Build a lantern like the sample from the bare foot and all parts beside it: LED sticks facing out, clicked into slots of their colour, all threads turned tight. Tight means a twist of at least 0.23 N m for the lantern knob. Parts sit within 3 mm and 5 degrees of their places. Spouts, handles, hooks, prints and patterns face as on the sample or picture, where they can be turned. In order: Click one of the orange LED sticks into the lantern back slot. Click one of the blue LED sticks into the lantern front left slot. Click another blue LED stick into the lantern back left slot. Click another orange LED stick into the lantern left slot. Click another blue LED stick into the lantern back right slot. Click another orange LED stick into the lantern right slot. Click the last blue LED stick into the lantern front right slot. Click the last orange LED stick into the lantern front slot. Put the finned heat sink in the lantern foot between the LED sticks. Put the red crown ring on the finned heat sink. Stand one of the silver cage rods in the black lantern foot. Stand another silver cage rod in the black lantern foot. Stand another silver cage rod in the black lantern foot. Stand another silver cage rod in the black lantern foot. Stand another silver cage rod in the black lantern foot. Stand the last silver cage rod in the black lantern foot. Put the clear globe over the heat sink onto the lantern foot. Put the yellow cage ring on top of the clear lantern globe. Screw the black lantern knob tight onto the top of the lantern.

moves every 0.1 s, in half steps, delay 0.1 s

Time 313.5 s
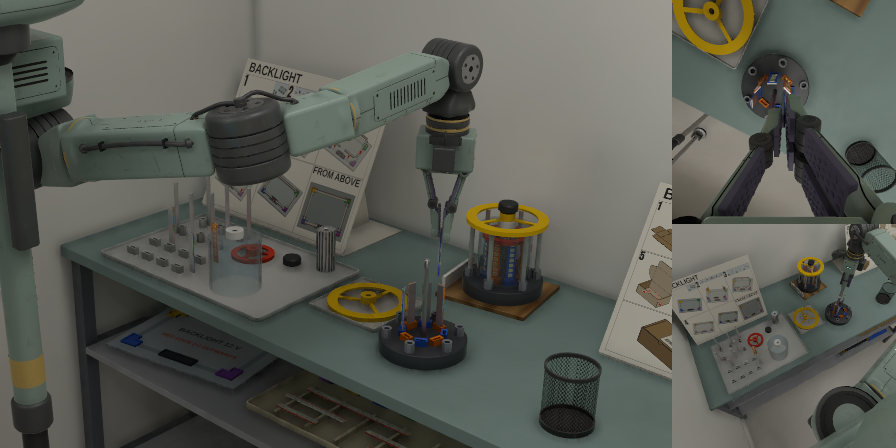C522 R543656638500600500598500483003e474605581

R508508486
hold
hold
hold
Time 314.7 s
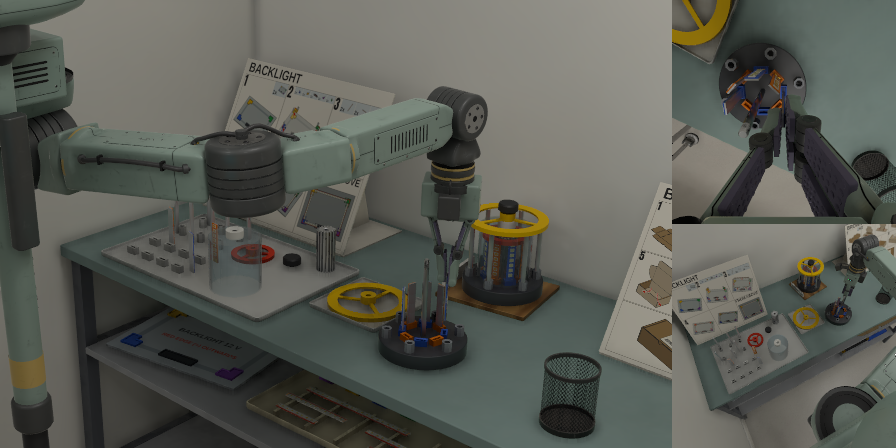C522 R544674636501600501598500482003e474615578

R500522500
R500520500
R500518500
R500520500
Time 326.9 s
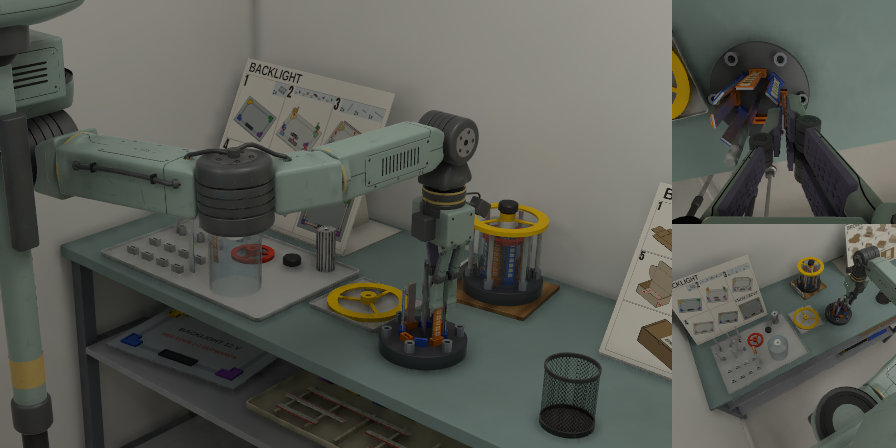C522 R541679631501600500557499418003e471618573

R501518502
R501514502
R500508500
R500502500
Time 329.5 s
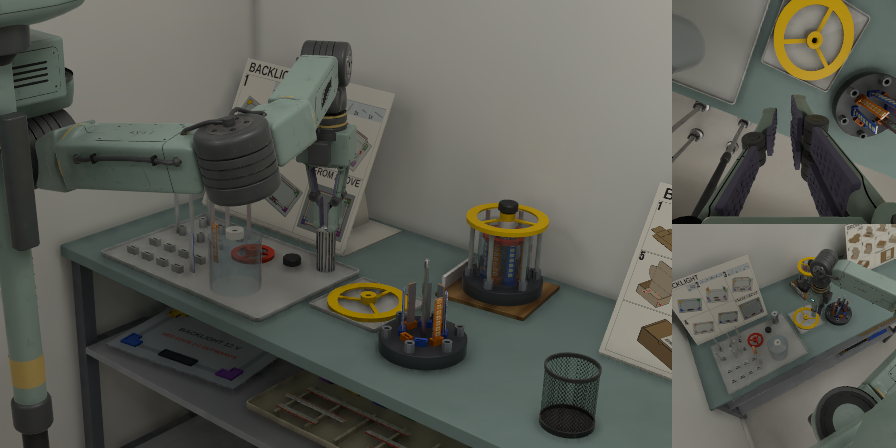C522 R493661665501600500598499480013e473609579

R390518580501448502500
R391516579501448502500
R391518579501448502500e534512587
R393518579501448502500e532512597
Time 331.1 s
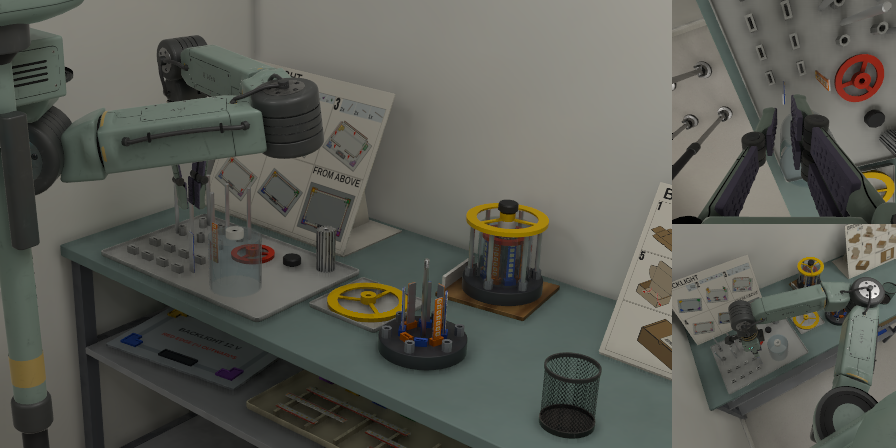C522 R439670705501600500585500553013e485610627

R501526502501496502500
R500544500
R499554498
R500550500
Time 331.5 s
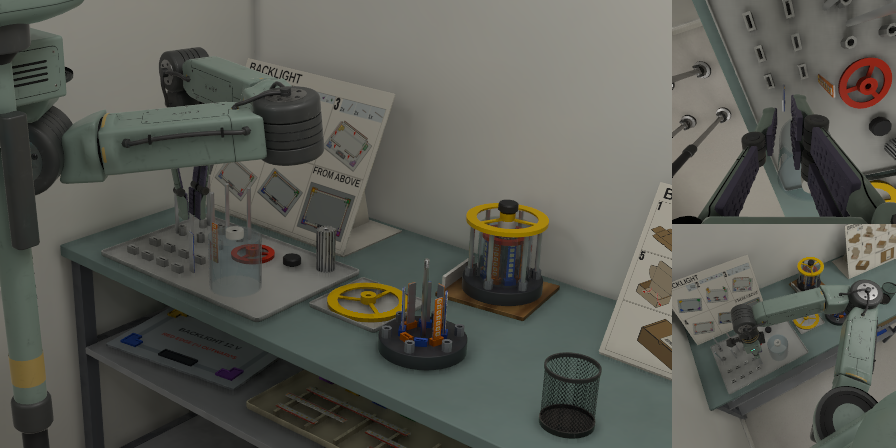C522 R439679705500600500584500554013e485614627

R501542502
R500528500
R500520500
hold
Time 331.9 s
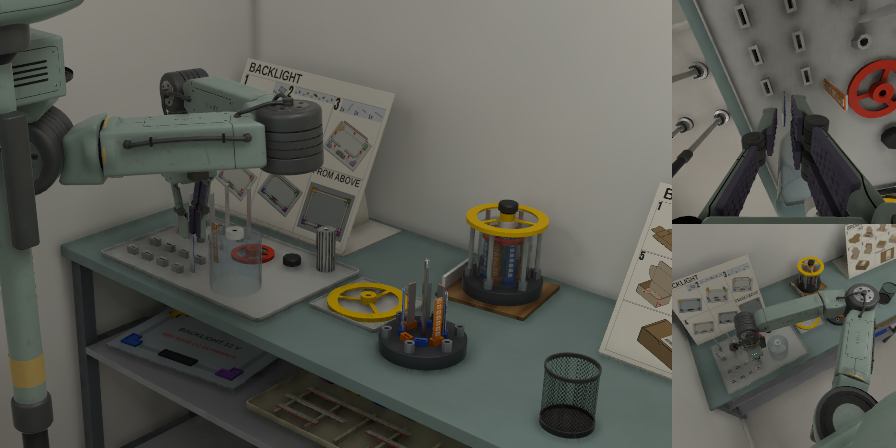C522 R439685705500600500584500554013e485618627

hold
hold
R500500500500500500487
hold
hold
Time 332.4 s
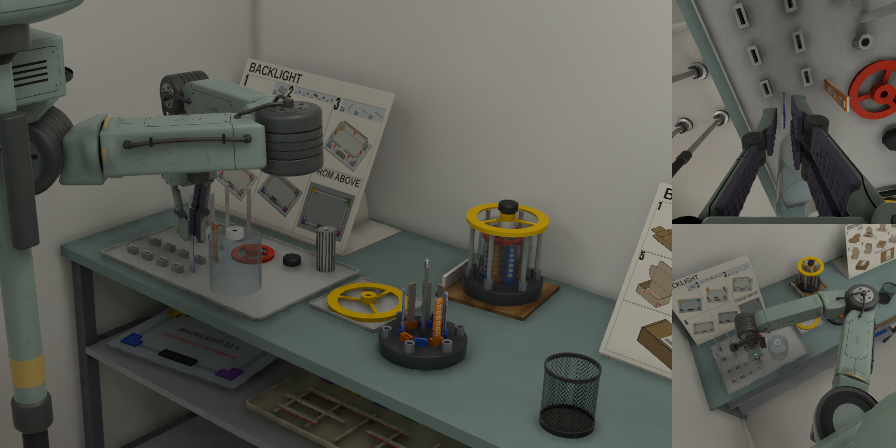C522 R439685705500600500584500554008e485618627

hold
hold
hold
hold
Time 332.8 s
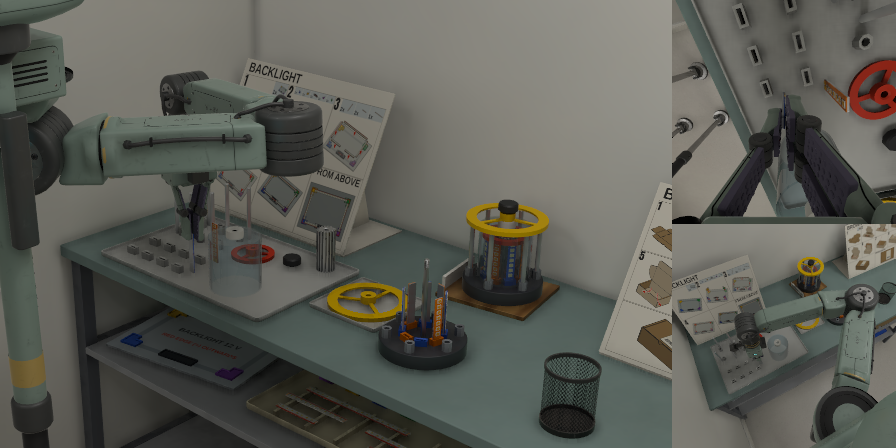C522 R439685705500600500584500554003e485618627

hold
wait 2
R500486500
R500466500
R500434500
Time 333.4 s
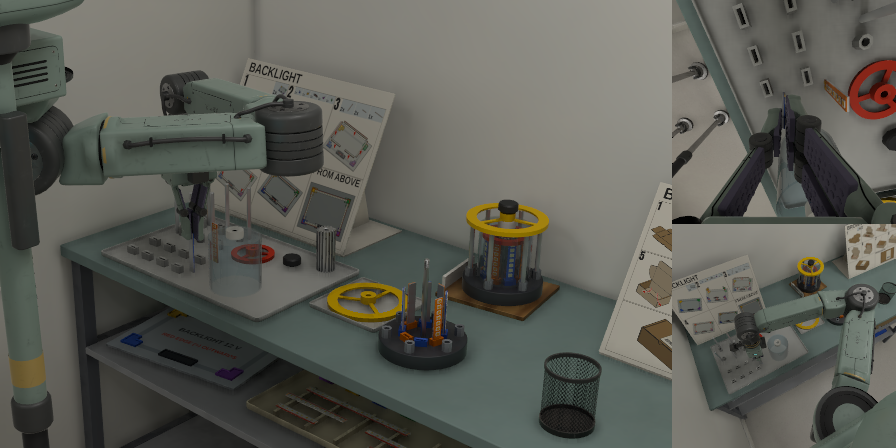C522 R439683705500600500584500554003e485616627

R499406498
R503380497500506500500e493448494
R510372492500516500500
R538392470500538500500
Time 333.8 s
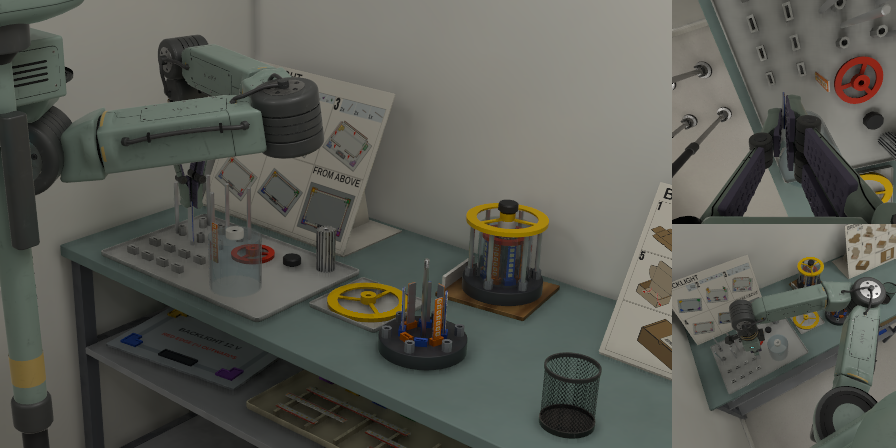C522 R440659704500600501587500550003e484606625

R571422446498558501500
R597462425498574501500
R607492417498580501500
R612510413500582500500
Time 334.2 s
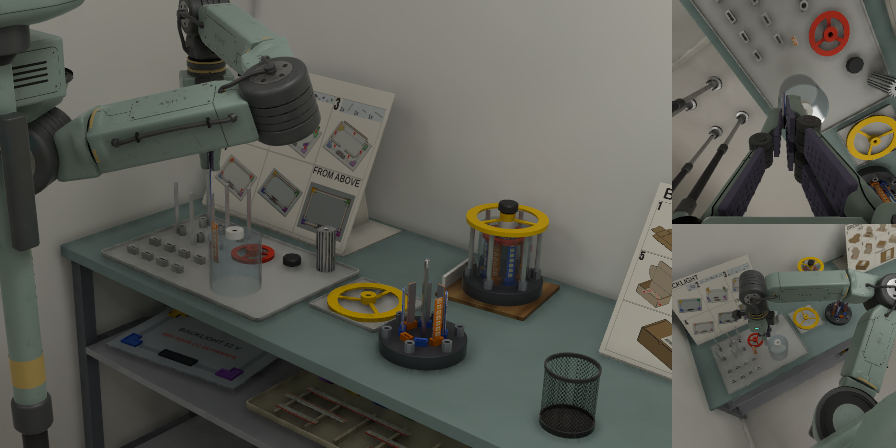C522 R454649693500600500599500513003e481600604

R612512413500582500500
R611512411499582498500
R608510414497580499500
R608510414499580498500
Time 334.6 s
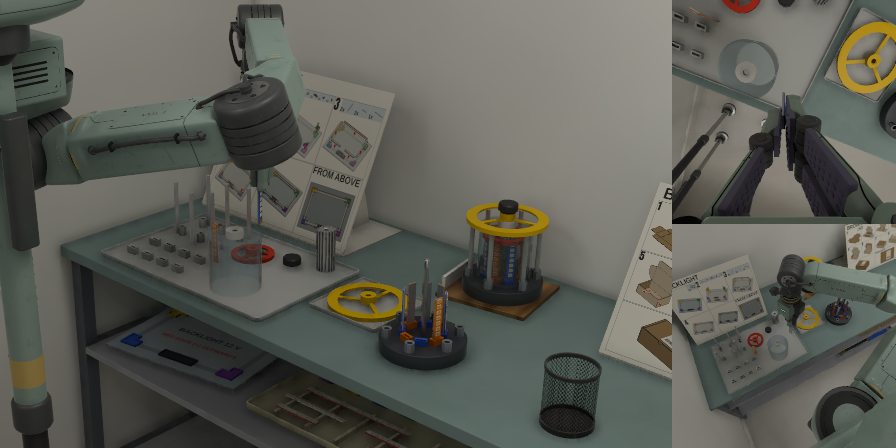C522 R479651673500600501587501450003e474601583

R612512413499584498500
R612512413499582498500
R611510416499580498500e476504462
R609510416499580498500
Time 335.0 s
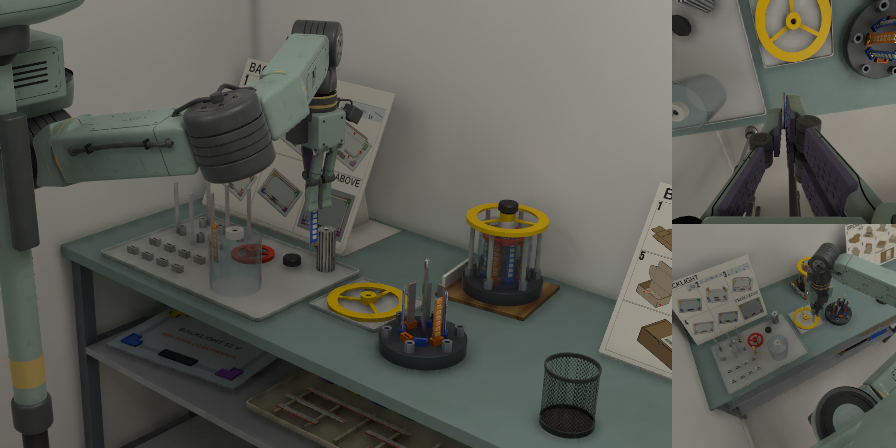C522 R499653657500600501551501414003e467601572

R611512416499580498500
R606510420499572498500
R599508424499562498500
R586508434499542498500
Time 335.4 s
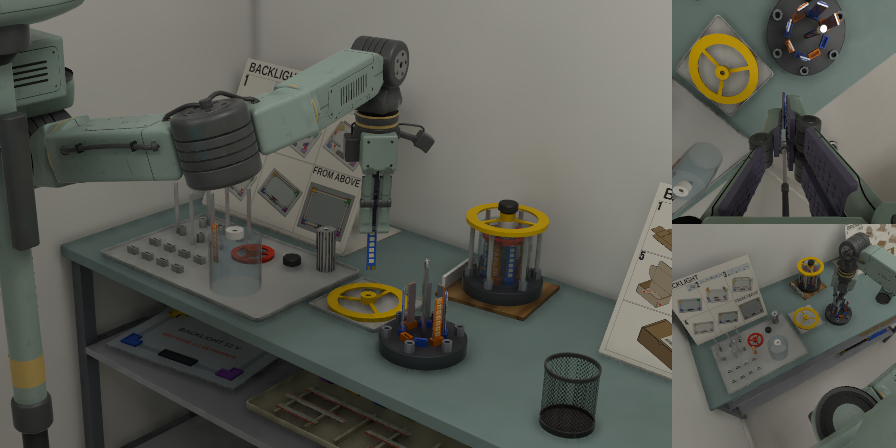C522 R521656640500600500499500400003e466602569

R571508446499524498500
R549506466
R531502479499502498500
R514502492
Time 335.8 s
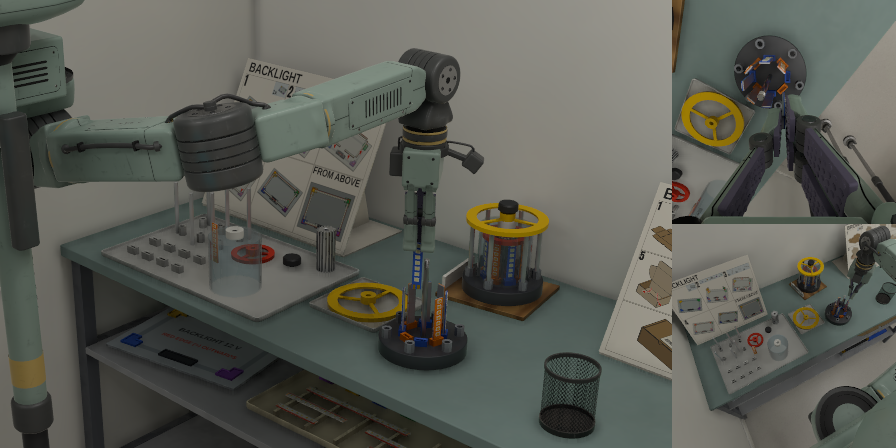C522 R534657630500600501483501402003e467603570

hold
hold
hold
hold
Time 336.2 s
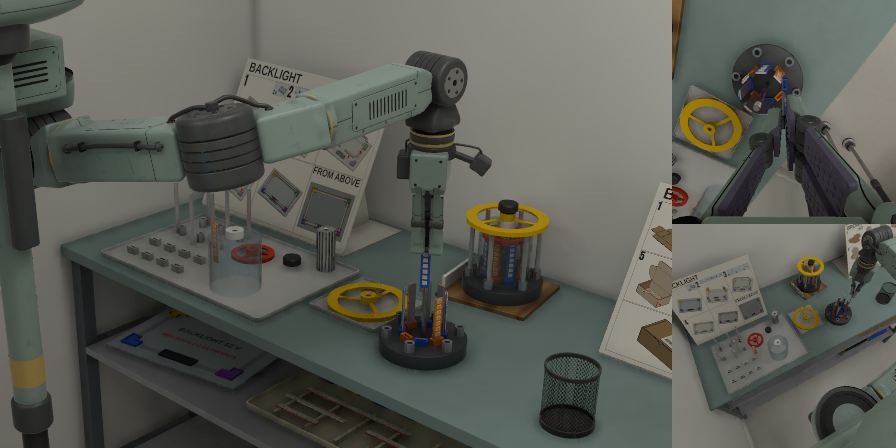C522 R536657629500600500483500401003e467603571

hold
R500510500
R499524498
R499546498
R500560500
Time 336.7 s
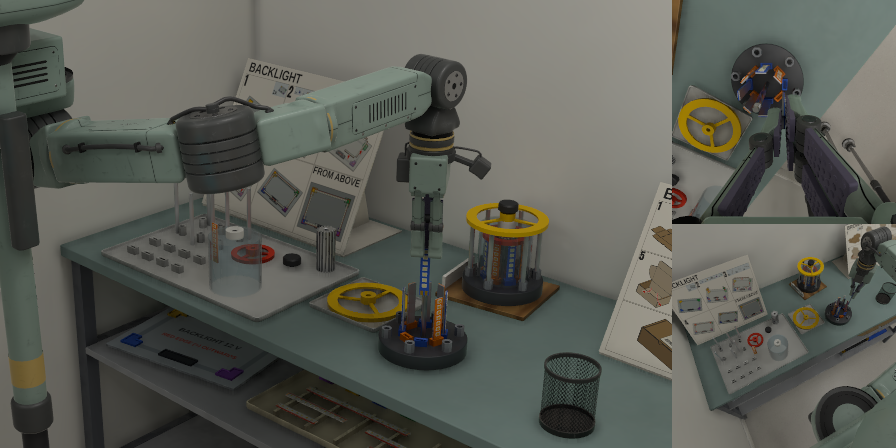C522 R536662629500600500483500401003e467605570

R500564500
R498558501
R498544501
R500532500
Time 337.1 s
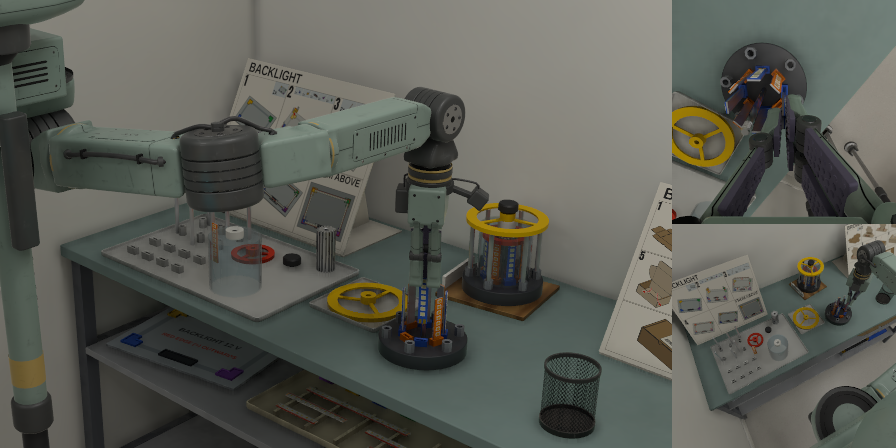C522 R535673629500600500483500401003e467611569

R500522500
R500520500
R500518500
R500518500
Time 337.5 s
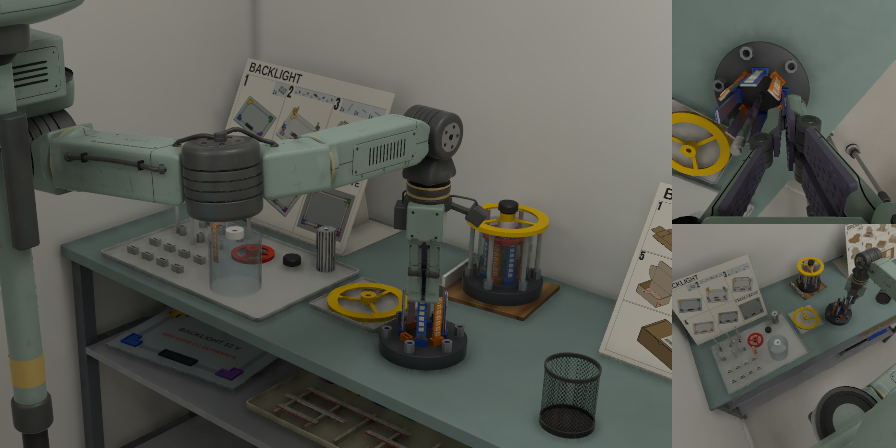C522 R535677629500600500483500401003e468613569

R500520500
R500522500
R500518500
hold
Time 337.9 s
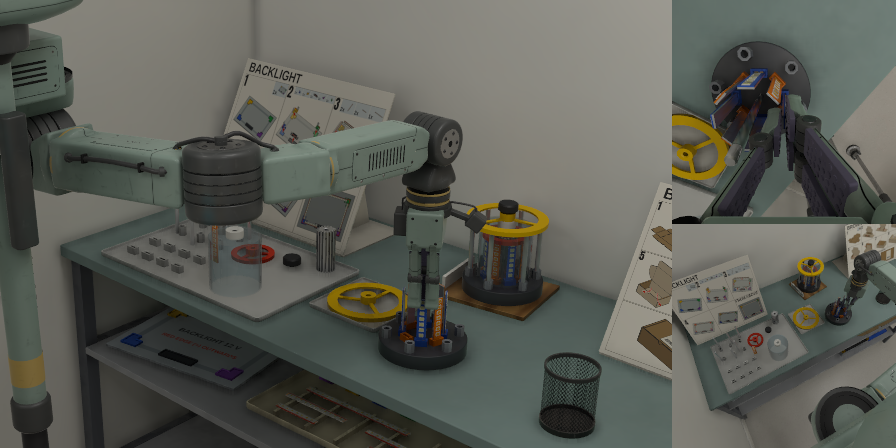C522 R535679629501600500483501401003e468613569

R500512500
R500506500
R500500500
R500496500
hold
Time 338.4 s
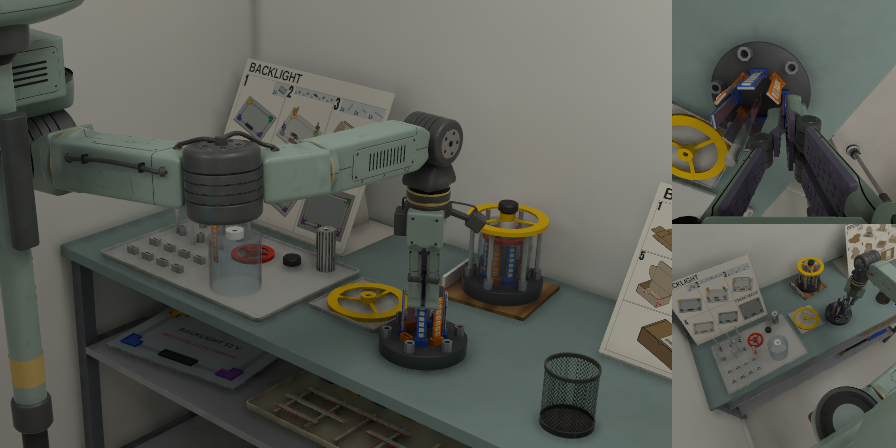C522 R535679629500600500483500401003e468613569

hold
R500496500499500498510
R500496500500500500503
R500490500
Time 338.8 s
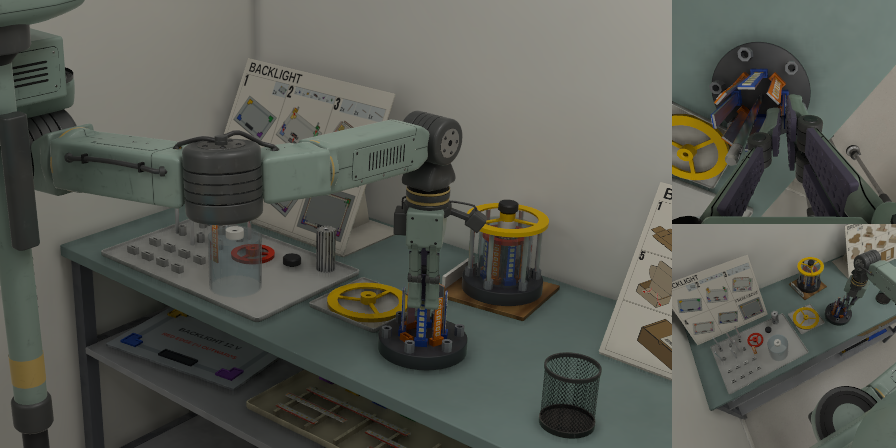C522 R535678629501600500483500401009e468613569

R500480500
R491460506
R477440513499502498500e495474498
R450442532498506501500
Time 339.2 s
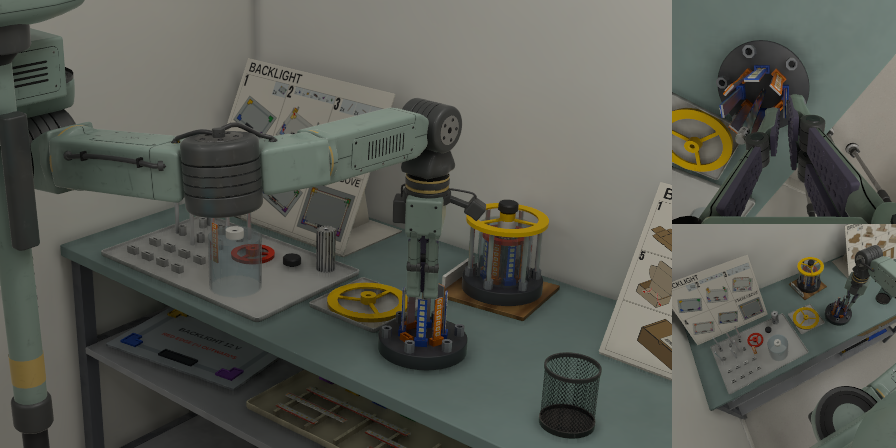C522 R533671630501600500483500402008e467609569

R421464557500512500500
R398486574500518500500
R393500577501522502500
R388504583501524502500
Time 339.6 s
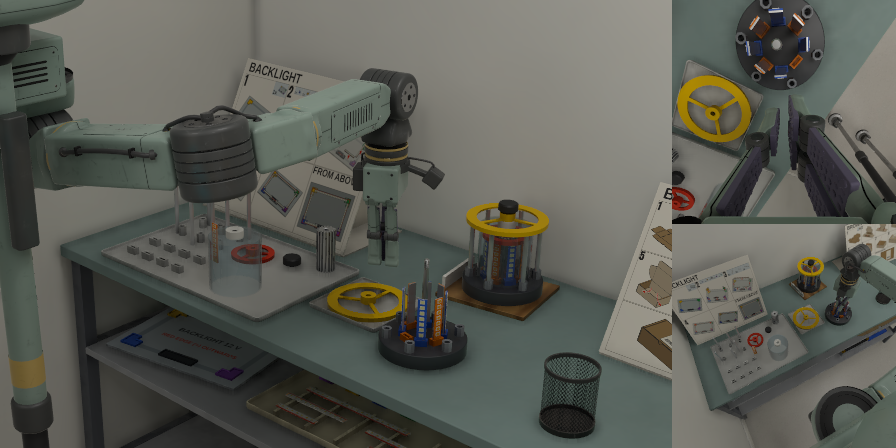C522 R515666644501600500471500404008e465604568

R392506581501524502500
R394506585501524502505
R397504588501526502500e528492543
R400504595501526502500e535488561
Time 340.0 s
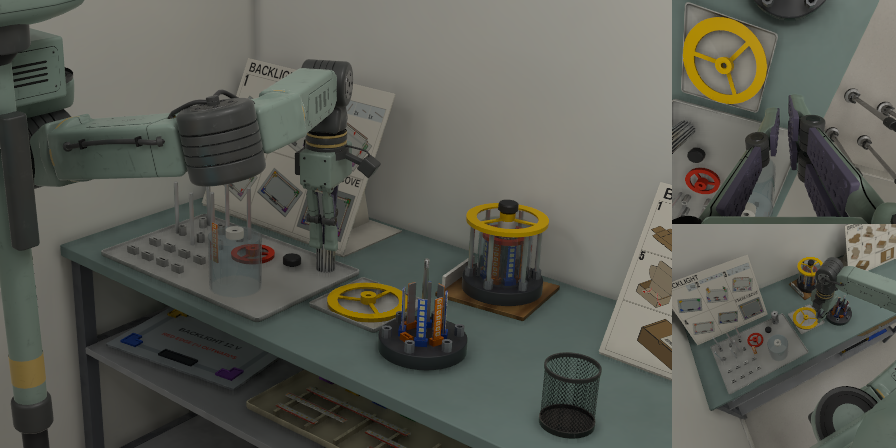C522 R493667661501600499455500411012e469601574

R406506595501524502500e537486572
R406506599503524501500e538484586
R408506605503524501500
R416504604501524502500
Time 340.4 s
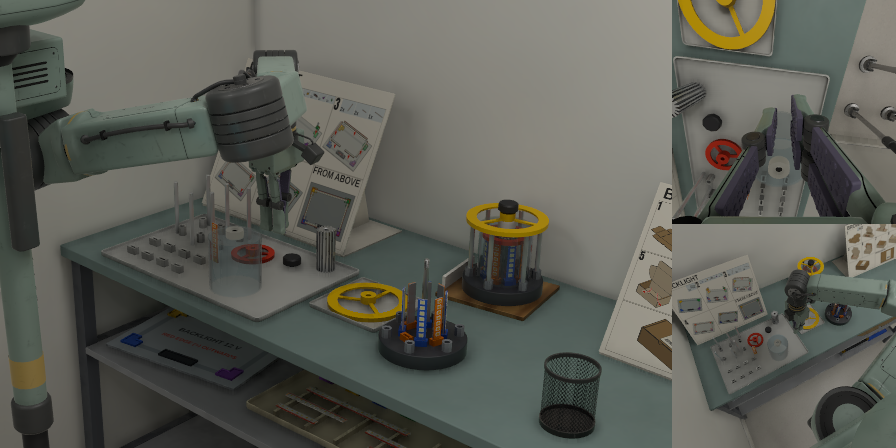C522 R474668681501600499441500420013e477598591

R418504609501526502500
R423504605503524501500
R426504602503520501500
R435502590503516501500e507500605
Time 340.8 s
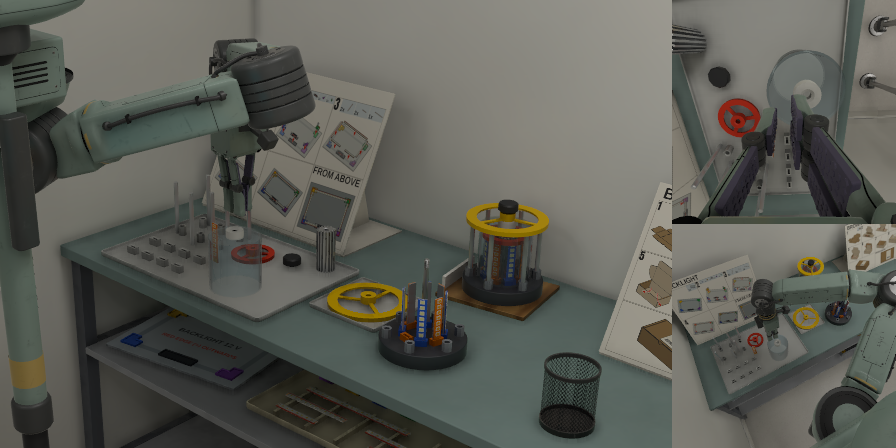C522 R458669703500600499428500430013e481594617

R447502572e501504585
R461502554502504499500e499504563
R473502536
R485500521
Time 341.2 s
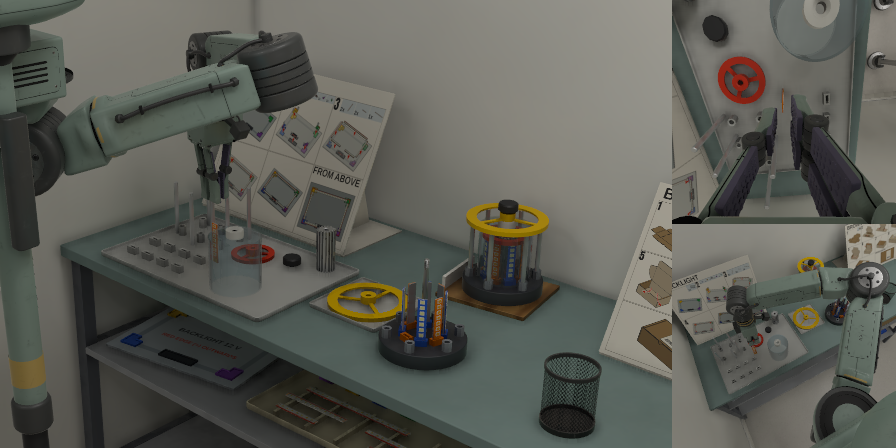C522 R449669715500600500425500434013e481595632

R495500509
hold
hold
R502512499501496502500
R502526499500494500500
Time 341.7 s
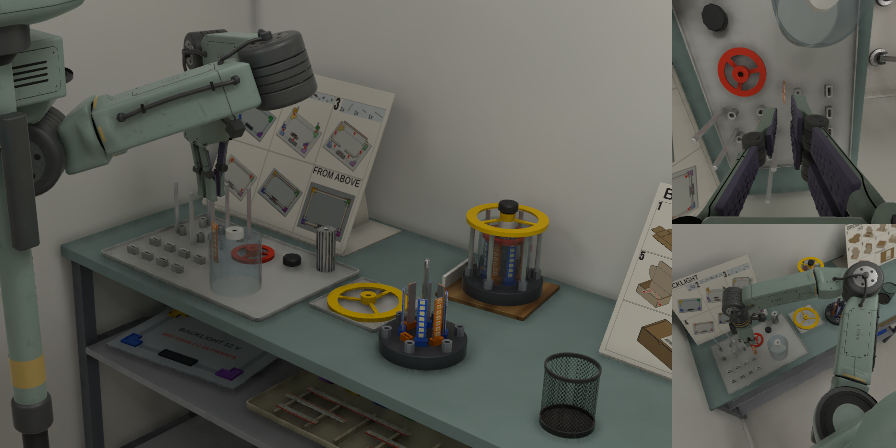C522 R448669716500600500425500434013e481595633

R502546499
R500554500500498500500
R500554500
R500542500
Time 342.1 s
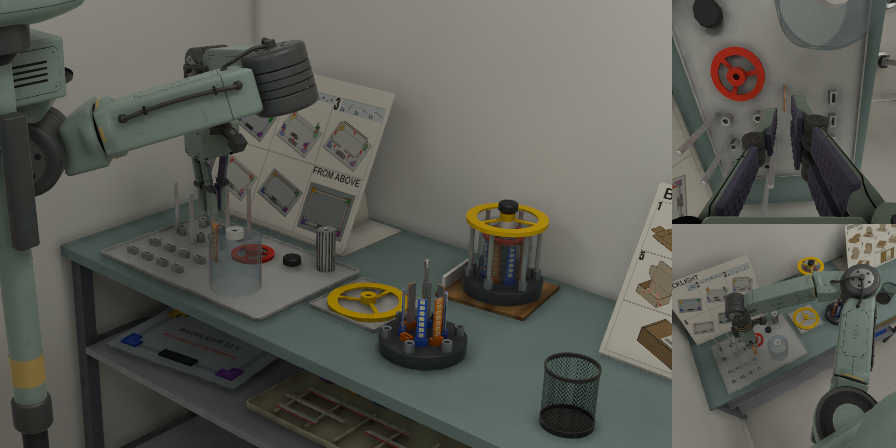C522 R448679716500600500427500432013e482600634

R502528499
R500518500
R500508500
hold
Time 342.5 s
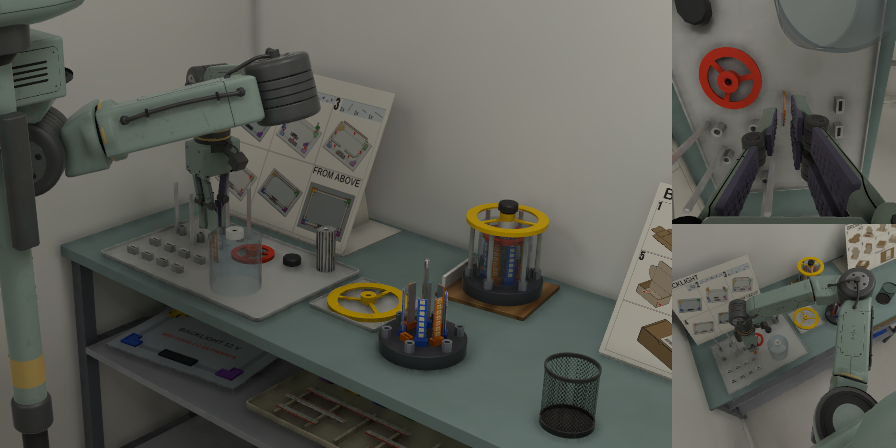C522 R448684716500600500427500432013e483602635

R502500499
R500500500500500500487
hold
R500500500
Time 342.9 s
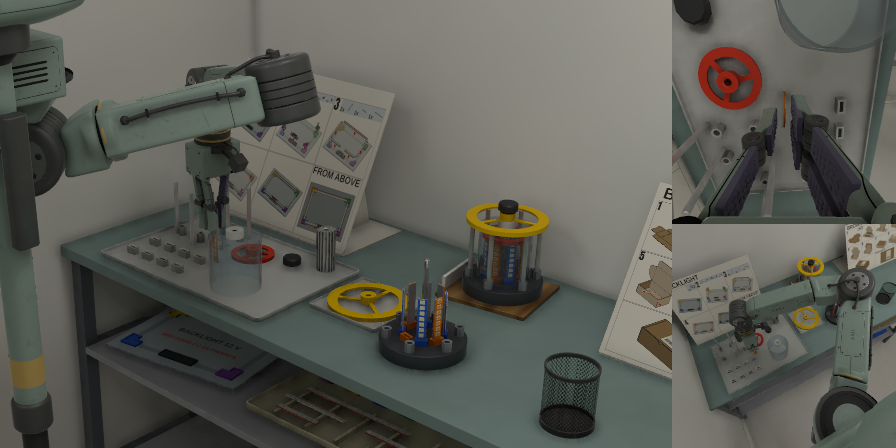C522 R448684716500600500427500432009e483602635

hold
hold
hold
hold
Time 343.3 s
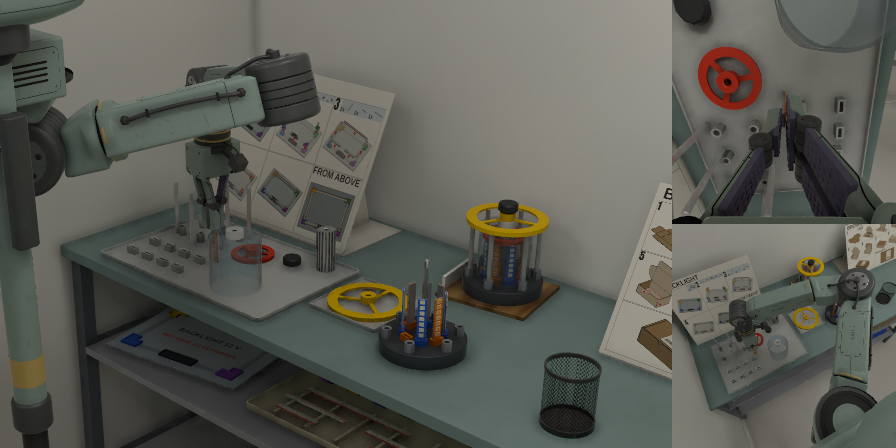C522 R448684716500600500427500432003e483602635

hold
R500486500
R500466500
R500432500
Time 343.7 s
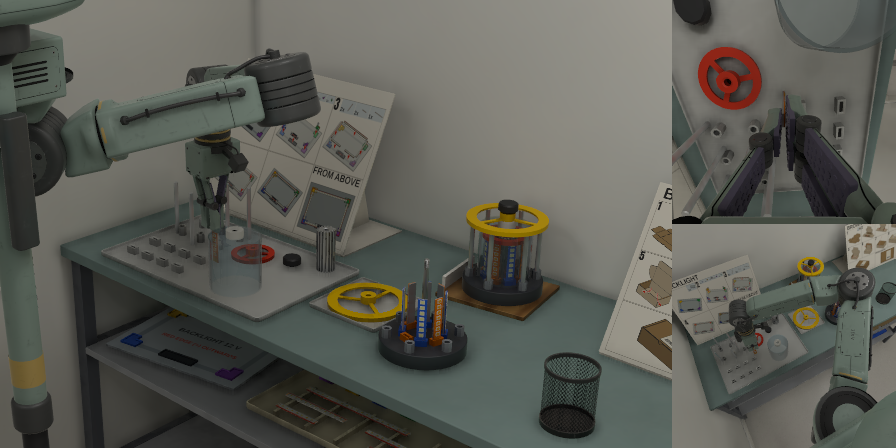C522 R449683716500600500427500432003e482600634

R501406497
R516388485e489454466
R532390468498502501500e490458446
R559424438498504501500e494476414
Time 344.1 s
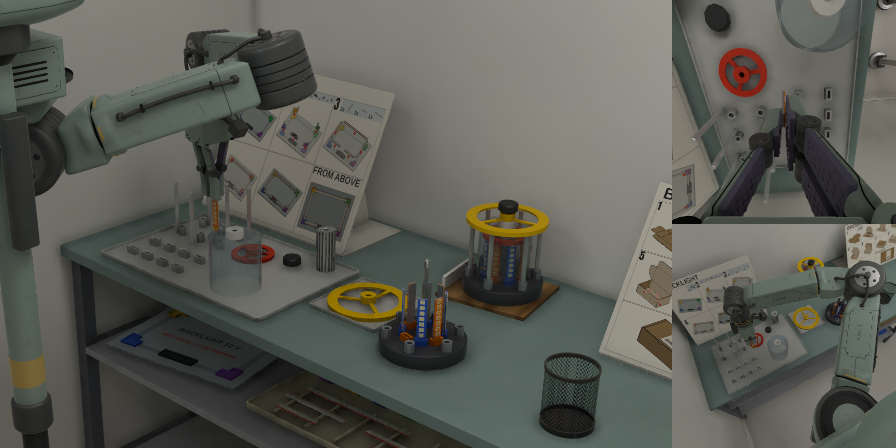C522 R450663714500600500427500432003e480591627

R584458413498504501500e495492390
R598488399498504501500e495512377
R602500398500506500500
R600504398500506500500
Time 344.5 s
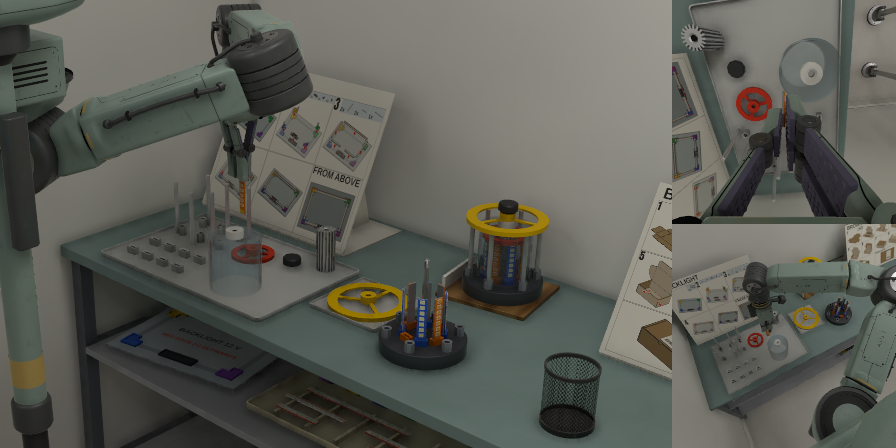C522 R467655697499600500425500434003e479592604

R600504398497506499500
R602504398497506499500
R600504398497506499500
R596502400500506500500e471522427
